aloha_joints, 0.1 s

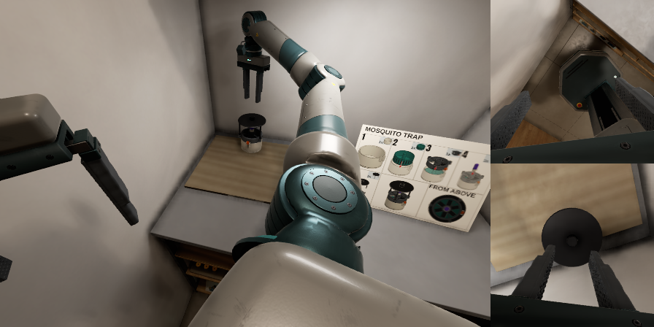R joints 97 85 -72 66 -100 113 83, 415 -812 283, 0 0 -100, 97 -26 0, 52. L joints 145 5 -102 113 141 -68 59, 338 -83 391, 0 0 -100, -55 -84 0, 128. Torso joints 709. Base. Head -64 42. Camera 91 -79 620, 33 -67 -67, -90 -44 0
[2.522, 0.086, -1.777, 1.974, 2.466, -1.195, 1.024, 1.00, 1.692, 1.492, -1.262, 1.150, -1.748, 1.965, 1.457, 0.40, 0.709, 0.000, 0.000, 0.000, -1.115, 0.733]

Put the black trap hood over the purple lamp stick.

done
